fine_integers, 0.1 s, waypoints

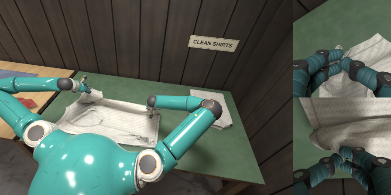R 559 -147 879, 56 7 -83, -11 99 0, 0, tips 0 -8 145, 12 4 146, -12 3 147. L 502 297 986, 71 6 -70, -29 -88 -37, 0, tips 0 5 141, 12 -6 144, -12 -7 144. Base. Camera -145 -250 1652, 71 16 -69, 26 -96 5
55935,-14730,87921,-1459,25390,466,0,0,-762,14518,1151,379,14603,-1152,335,14703,50153,29741,98604,-26241,6088,-10779,0,0,485,14109,1152,-635,14398,-1151,-691,14432,0,0,0

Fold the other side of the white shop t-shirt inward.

55967,-14765,87911,-1463,25393,459,0,0,2280,12465,1151,-1958,13200,-1151,-2316,13080,50225,29788,98576,-26252,6094,-10751,0,0,-1507,12859,1152,1076,13476,-1151,1172,13487,9,4,0
